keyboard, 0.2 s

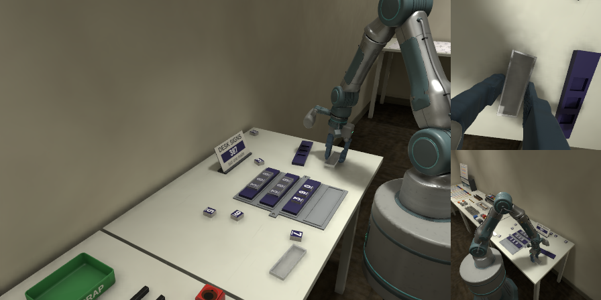R 404 654 1278, -9 99 5, -85 -10 52, 39. Base. Camera 678, 0 44 90, 100 1 0

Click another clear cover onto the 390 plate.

> a6 r26 s10 x9
